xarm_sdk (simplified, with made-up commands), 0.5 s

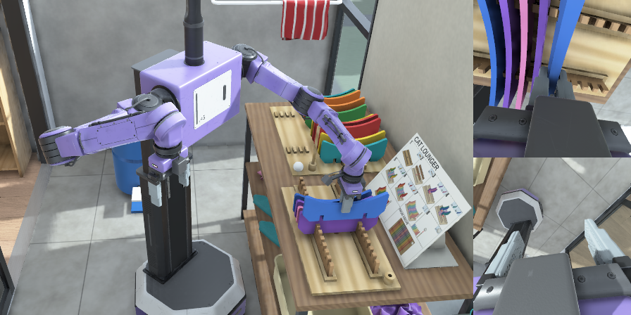R 329 -430 418, 0 0 -100, 0 -100 0, 94. L 624 77 172, -1 1 -100, 68 -73 -1, 15. Base. Camera 1026 -1141 1244, -46 67 -59, 81 59 4
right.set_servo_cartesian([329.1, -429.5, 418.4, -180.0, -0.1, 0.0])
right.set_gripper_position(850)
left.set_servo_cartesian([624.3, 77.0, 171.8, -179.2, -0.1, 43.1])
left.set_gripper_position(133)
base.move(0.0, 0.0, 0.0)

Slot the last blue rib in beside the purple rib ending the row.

right.set_servo_cartesian([328.9, -428.5, 418.9, -180.0, -0.2, 0.0])
left.set_servo_cartesian([624.8, 77.8, 145.9, -179.7, -0.2, 42.6])
left.set_gripper_position(63)
